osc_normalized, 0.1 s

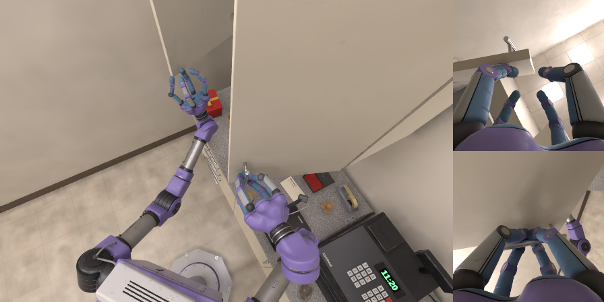R 445 -111 618, 64 73 -27, -66 33 -68, 0, tips 0 -9 176, 7 2 177, 0 10 178, -9 0 177. L 791 265 546, 22 44 87, -54 80 -27, 63, tips 0 42 179, 41 0 179, 0 -41 179, -41 0 179. Camera 199 -141 1331, 40 14 -91, 35 -94 1

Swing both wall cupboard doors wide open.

[-0.110, -0.091, -0.003, -0.027, 0.028, -0.075, 1.00, 0.000, 0.000, 0.000, 0.000, 0.000, 0.000, 0.000, 0.000, 0.000, 0.000, 0.000, 0.000, 0.025, 0.020, 0.001, 0.006, 0.034, 0.025, 0.35, 0.000, 0.000, 0.000, 0.000, 0.000, 0.000, 0.000, 0.000, 0.000, 0.000, 0.000, 0.000]
